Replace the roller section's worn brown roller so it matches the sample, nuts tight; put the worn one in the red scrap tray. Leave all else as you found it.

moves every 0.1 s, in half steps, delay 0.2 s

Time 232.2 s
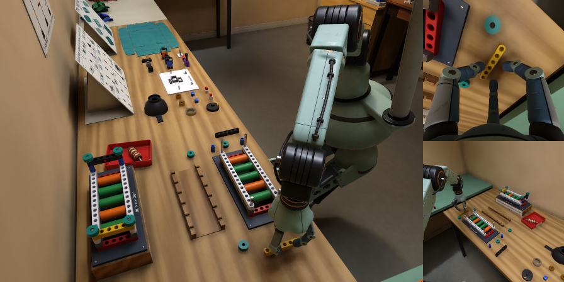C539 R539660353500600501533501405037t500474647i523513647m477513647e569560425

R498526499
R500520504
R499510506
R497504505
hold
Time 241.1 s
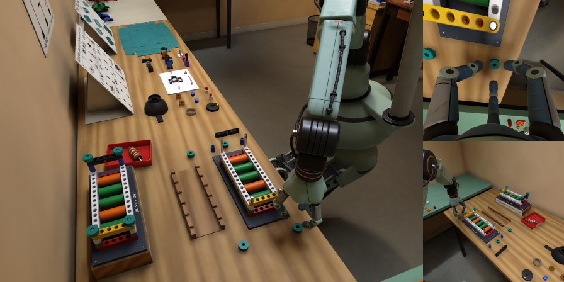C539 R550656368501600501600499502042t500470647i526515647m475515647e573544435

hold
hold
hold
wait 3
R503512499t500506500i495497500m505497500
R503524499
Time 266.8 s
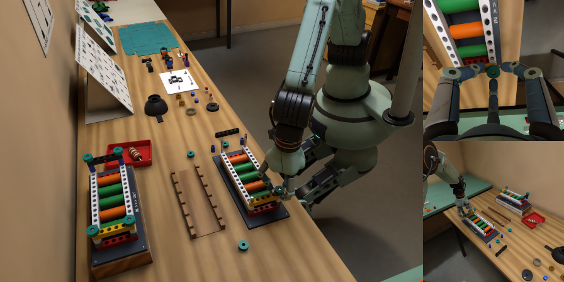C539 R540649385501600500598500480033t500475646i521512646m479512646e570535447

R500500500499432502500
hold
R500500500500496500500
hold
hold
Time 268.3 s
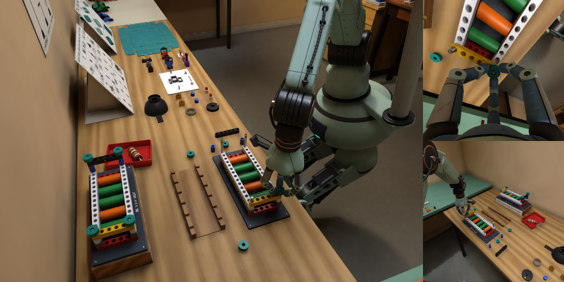C539 R540649385500600500597500525021t500482647i516509647m484510647e570535447

R500500500501618498500
R502500501500616500500m518489489
R502498501500618500500
R502498501500616500500
R500500500500618500500
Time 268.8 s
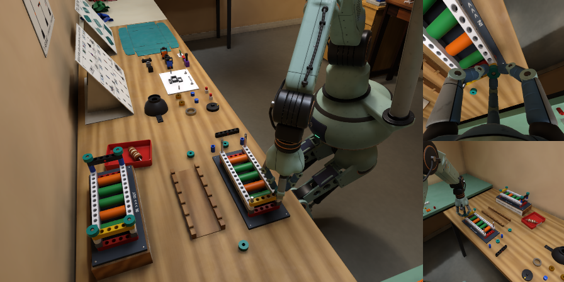C539 R540650385500600501567500426019t500483646i515509646m484509646e570535447

R500498500500618500500
R500498500498616499500
R501498498498616499500
R501498498500618500500
R501498498500616500500
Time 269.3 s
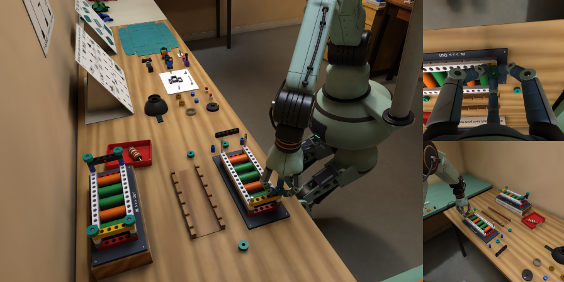C539 R540650385500600500465500406019t500483646i515509646m484509646e570535447

R501498498500616500500
R501498498500618500500
R500498500500616500500i479494489m515485490
R500498500500616500500t500509496i484501494m507484494
R500498500500618500500t500510495i480503492m506481493
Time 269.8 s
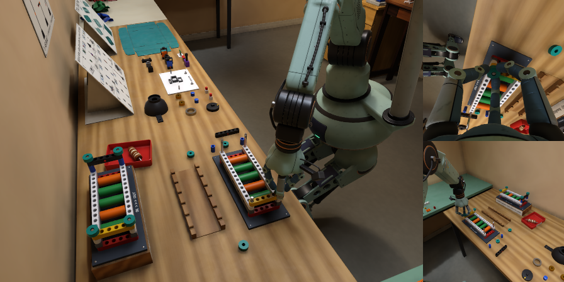C539 R541650385500600501401500490018t500484645i517503645m488514645e570535447

R500498500500614500500t500512494i477504490m507478491
R500500500500500500500t500514493i475503489m508476489
Ri475505489m507474489
Ri475505490m508474489
Rt501514493
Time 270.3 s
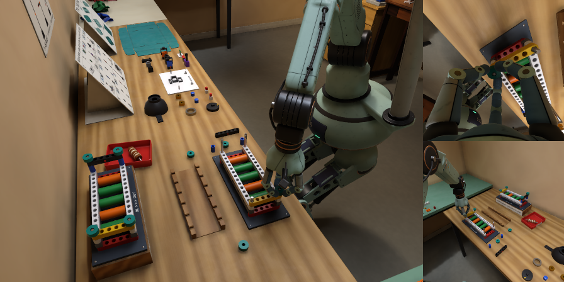C539 R541650385501600501419500558018t500484645i517502645m489515645e570535446

hold
Rt501513494i477503490m511477489
Rt500506497i490499496m507490495
R502498504t500499500i501500500m500500501
R502496504t500498500i502501500m498501500
R502496501t500496500i503503500m495501500
R500496500t500492500i506507500m491501500
Ri507509500m491500500
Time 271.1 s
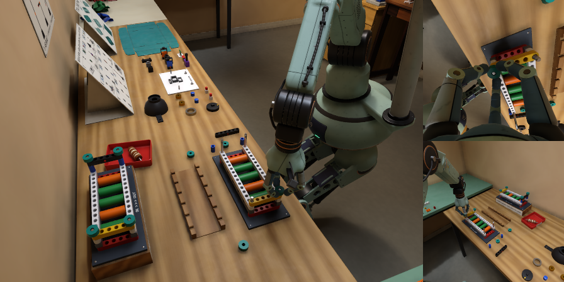C539 R541649385501600501414500552022t500481646i519503646m486515646e570535447

Rt500494501i504509501
Ri501505501m497499501
Rt500497501i501503501m497500501
R500490500t500497500
R500476500
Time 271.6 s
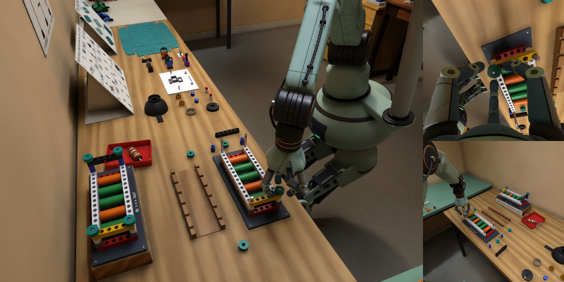C539 R541649385501600501415500552038t500473646i524513647m477515646e570535447

R498470496500492500500t500499500i501501500
R493472492500480500500
R485482482500458500500
R475492472500434500500
R468500463500418500500
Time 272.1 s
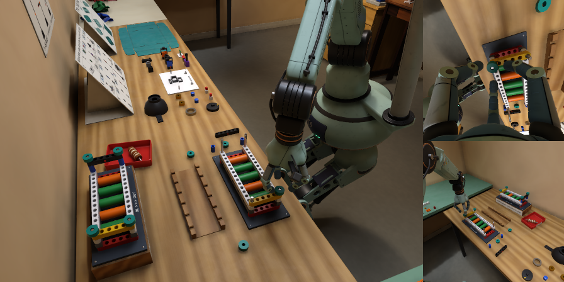C539 R540643384500600501409500542042t500471647i525514647m475515647e571533448

R466508462500410500500
R466512462500408500500
R466514462500408500500
R465516460499408502500
R467518461497408501500
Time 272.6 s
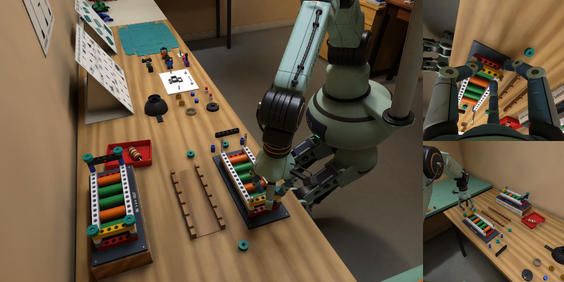C539 R531644374501600501407501464042t500471647i526515647m475515647e568541442

R468520463498410499500
R466522462500410500500
R466526462499412502500
R468530463499412502500
R470532467499418502500
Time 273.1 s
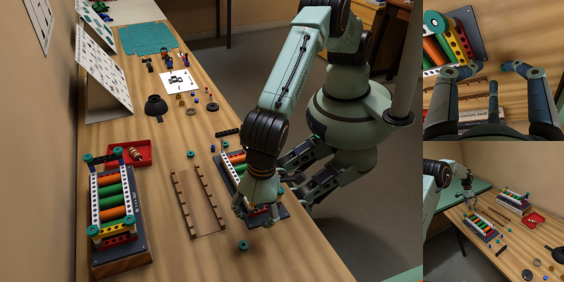C539 R522649363501600501466501406042t500471647i526515647m475515647e563555433

R475534472500430500500
R482532478500448500500
R489528487499470502500
R494516494497486501500
R498506499
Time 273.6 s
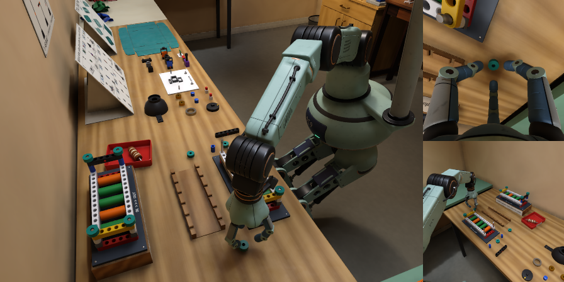C539 R515658355501600501529501404042t500471647i526515647m475515647e559572426

hold
hold
hold
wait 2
R498512499t500505500i495497500m505497500
R499524497
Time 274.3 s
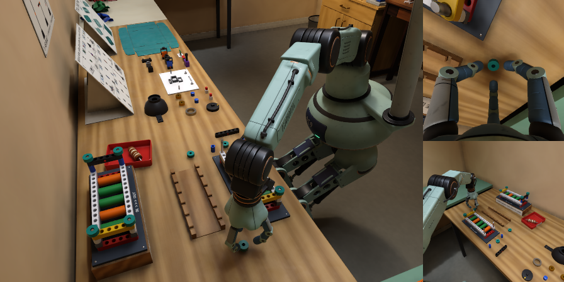C539 R515659355500600500532500405042t500471647i526515647m475515647e559573425

R501530498502500501500t500505500
R500530500t500505500i495497500m505497500
R500520500t500505500i495497500m505497500
R500510500t500505500i495497500m505497500
Rt500505500i495497500m505497500
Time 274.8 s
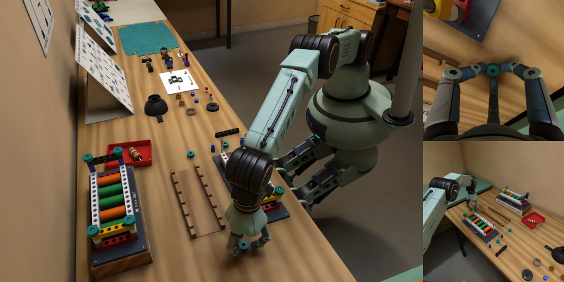C539 R515665355500600501532501405030t500477647i521512647m480512647e559577424

Rt500505500i495497500m505497500
Rt500504498i495497497m506497497
Rt500509495i487493492m513492492
Rt500515492i480489487m520488487
Rt500516492i480489488m520488487
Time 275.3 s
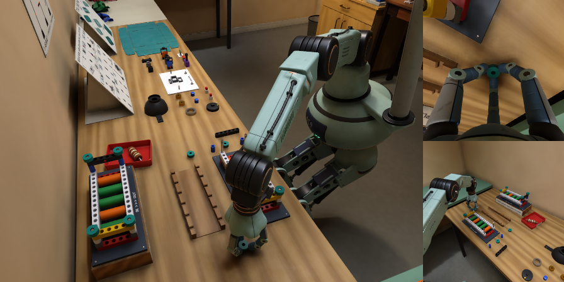C539 R515666355500600501532501405020t500481647i516509647m485509647e558577424

Ri481489489m519489488
Ri482489489
hold
hold
R501484503500498500500
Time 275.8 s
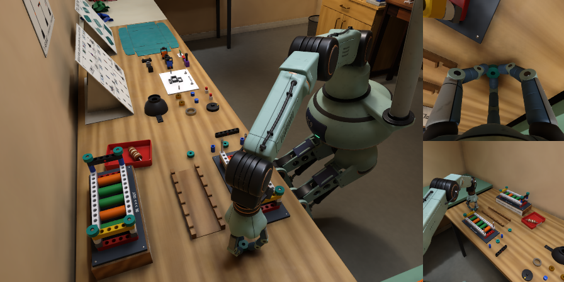C539 R515666355500600501532501405018t500482646i515509646m486509646e558578424

R500468504500490500500
R505452512500468500500
R508444523500444500500
R508446530500426500500
R510454535501414498500i482488489m518488488
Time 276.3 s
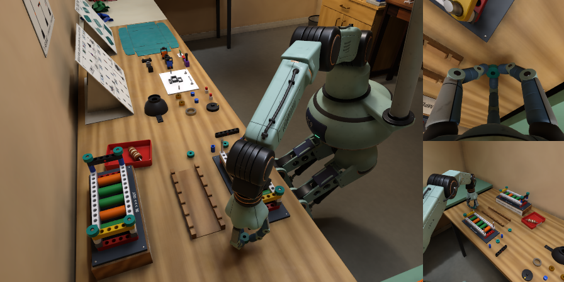C539 R515658357500600501548501412018t500482646i515509646m486509646e559572426

R511460536501410498500
R511464536500408500500
R510468538500406500500
R510472538503406499500
R511478536503408499500
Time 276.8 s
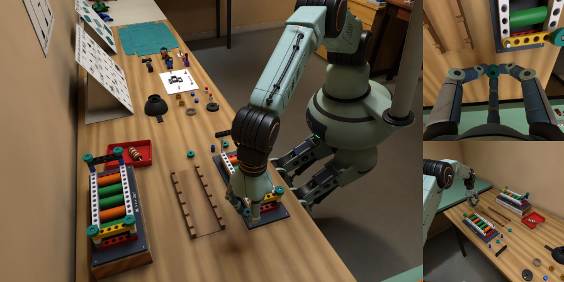C539 R518647367500600500597500476018t500481646i515508646m486508646e561555434

R511484536500410500500
R510490535500416500500t500516492m517488489
R508496530500430500500
R506506517501454498500
R502512508501474498500
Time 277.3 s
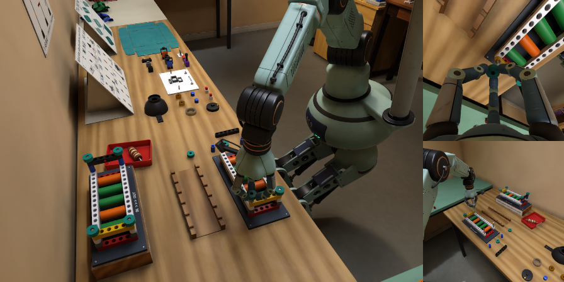C539 R521642377500600500583500555018t500481646i515508646m486508646e563544442

R500510504
R501504503
hold
R501500498
hold
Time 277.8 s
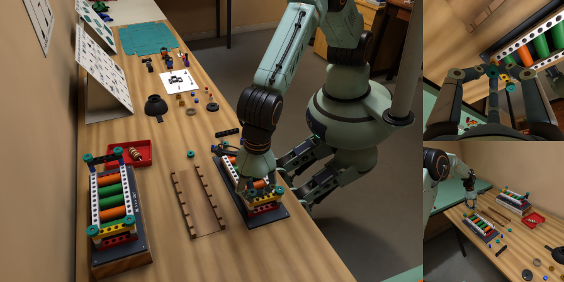C539 R522644379501600501573499569018t500481646i515508646m486508646e563543443

hold
Ri483488489
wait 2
R500502500
R502506501499498502500
R501508503m516487489
R502510501500500500500
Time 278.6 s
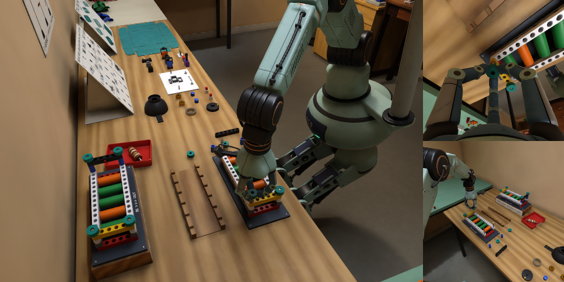C539 R522645379501600501573499569018t500481646i515508646m486508646e563543443

R500512500
R500512500
R500512500
R500510500
R500506500
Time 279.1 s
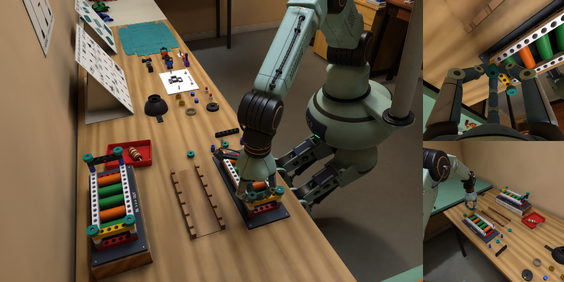C539 R522647379500600500572499569018t500481646i515508646m486508646e563544443

hold
hold
R500500500500528500500
R501500498500558500500t500517491i484488490
R501500498500584500500
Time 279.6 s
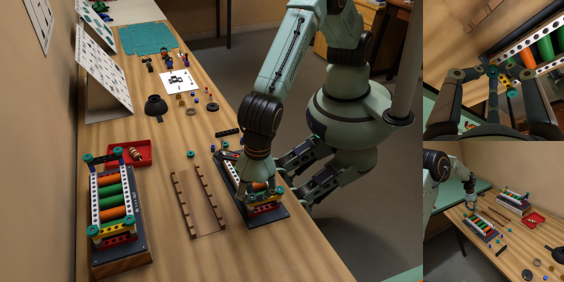C539 R522649379500600500574500567018t500481646i515508646m486508646e563544442

R501500498500604500500
R501500498500612500500
R499500497501612498500
R498500499501612498500
R498500499500612500500
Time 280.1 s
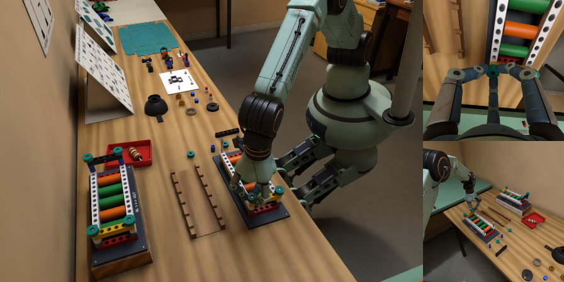C539 R522649378500600500599500485018t500481646i515507646m486508646e563544442

R498500499500614500500
R498500499500612500500
R500500500500612500500
R499500502500610500500
R499500502500610500500
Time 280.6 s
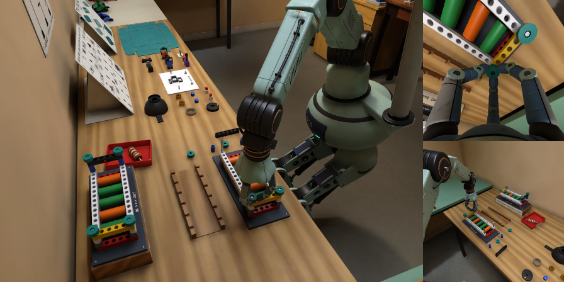C539 R522649378500600501535501406018t500481646i515508646m486508646e562545442

R499500502500612500500
R499500502500612500500
R499500502500612500500m515486490
R501500503499612502500
R501500503499612502500
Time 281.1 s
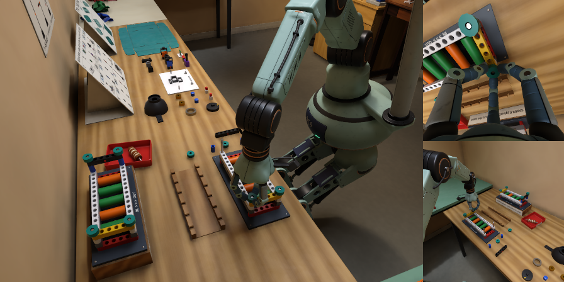C539 R521649378500600501436501423018t500481646i515508646m486508646e562545442

R501500503500612500500
R501500503498614499500
R502500501500612500500
R502500501500612500500
R502500501500614500500
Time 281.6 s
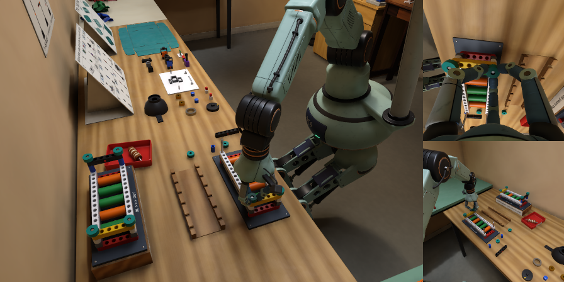C539 R521649379501600500402500518018t500482646i515508646m486508646e562545442

R502500501500612500500
R502500501500610500500
R502500501500612500500
R503500499502614501500
R503500499502604501500
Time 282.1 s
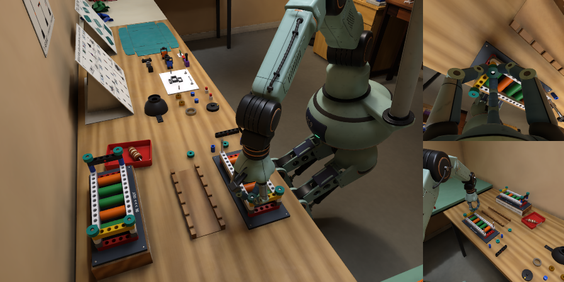C539 R522649379501600500468500595018t500481646i515508646m486508646e562545442

R503500499500564500500
R500500500500524500500
R500500500
hold
Rt500513494i487491493m512490493
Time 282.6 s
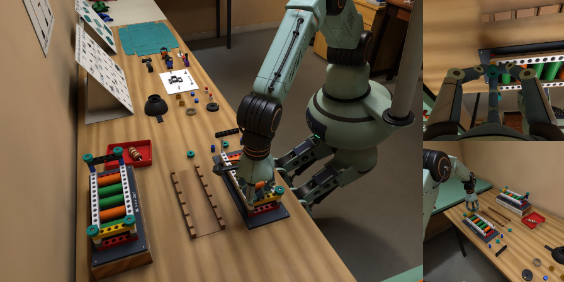C539 R522649379501600501529499596018t500481646i515508646m486508646e562545442

R500500500500498500500t500505498i496497498m504496498
R500500500500494500500t500499500i501500500m499500500
R500500500500486500500t500497500i503501500m497501500
R500502500500472500500t500495500i504502500m496502500
R500502500500436500500
R500500500500402500500t500498500
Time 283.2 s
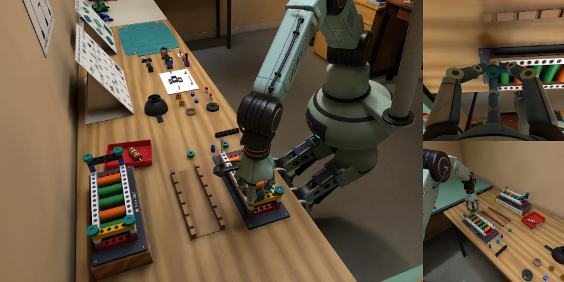C539 R522649379500600501521499598023t500479646i517509646m484509646e562545442

R500498500500390500500i502502500m497502500
R500498500500388500500m497502500
R500500500500384500500
R500500500500384500500t500499500i501501500
R499500497500386500500
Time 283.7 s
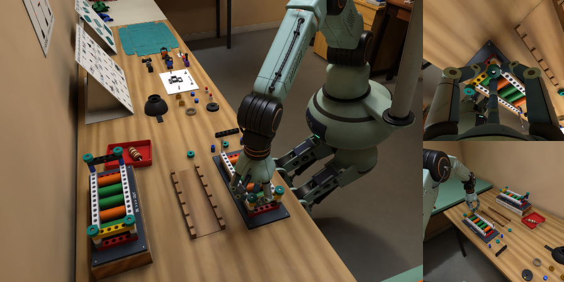C539 R522649379500600501434499575031t500476646i521512646m479511647e563545442

R499500497500384500500m500501500
R500500500500384500500
R500500500500386500500
R500500500500388500500
R500500500501386498500
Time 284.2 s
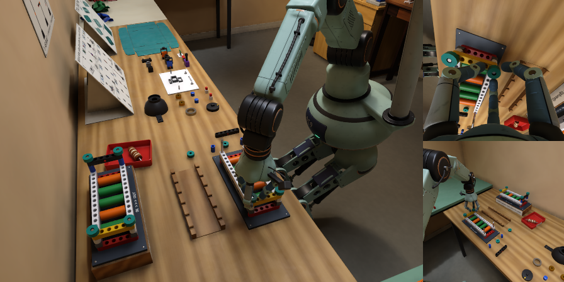C539 R522649379500600500403500476033t500475646i521512646m479513647e563544442

R500500500501384498500
R498500499500386500500
R498500499500384500500
R500500500500384500500
R500500500500386500500
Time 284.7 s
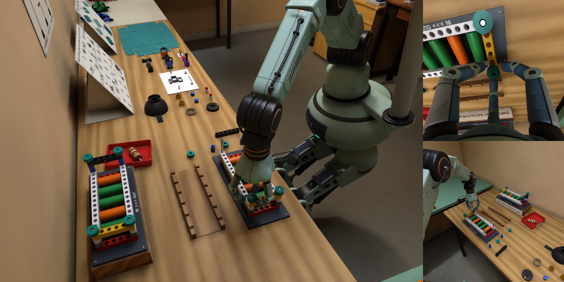C539 R522649379500600500476500403033t500475646i521512646m479513647e562545442

R500500500500384500500
R500500500500386500500
R500500500500386500500
R500498500499386502500
R500500500499388502500
